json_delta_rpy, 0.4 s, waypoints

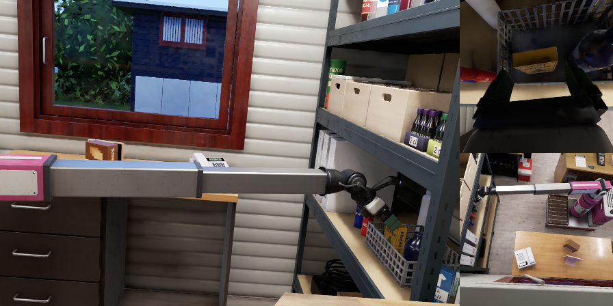R 1338 254 65, 75 8 -65, 10 -99 -1, 94. Camera 752 -988 516, 4 98 -22, 100 -2 9

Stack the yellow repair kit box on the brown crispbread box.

{"arm": {"position": {"x": 48.1, "y": 5.7, "z": -40.0}, "rotation": {"roll": 0.0, "pitch": 0.0, "yaw": 0.5}}}
